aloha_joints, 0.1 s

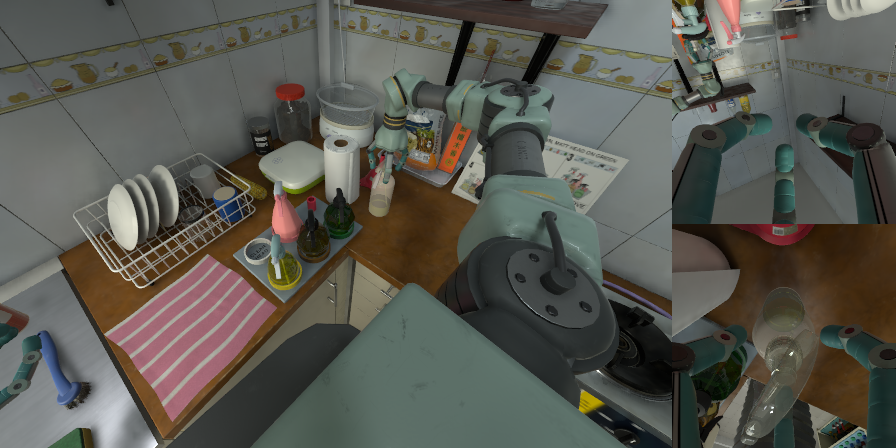R joints 94 73 -106 67 -113 96 -44, 446 -619 181, -1 0 -100, -99 -16 1, 73, tips 0 -45 147, 38 22 147, -39 23 147. L joints 13 62 -23 116 -45 31 24, 475 195 298, 50 -87 0, 80 46 -38, 26, tips 0 21 146, 18 -11 147, -18 -10 146. Torso joints 498. Base. Head -44 49. Camera 82 -55 671, 48 -45 -75, -69 -72 0
[0.223, 1.081, -0.403, 2.027, -0.788, 0.538, 0.427, 0.18, 0.000, 0.021, 0.146, 0.018, -0.011, 0.147, -0.018, -0.010, 0.146, 1.649, 1.276, -1.848, 1.175, -1.977, 1.671, -0.774, 0.52, 0.000, -0.045, 0.147, 0.038, 0.022, 0.147, -0.039, 0.023, 0.147, 0.498, 0.000, 0.000, 0.000, -0.762, 0.850]

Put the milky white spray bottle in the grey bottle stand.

[0.223, 1.081, -0.403, 2.027, -0.788, 0.538, 0.427, 0.18, 0.000, 0.021, 0.146, 0.018, -0.011, 0.147, -0.019, -0.010, 0.146, 1.650, 1.275, -1.848, 1.175, -1.978, 1.673, -0.775, 0.50, 0.000, -0.043, 0.147, 0.036, 0.021, 0.147, -0.037, 0.022, 0.147, 0.498, 0.000, 0.000, 0.000, -0.761, 0.850]
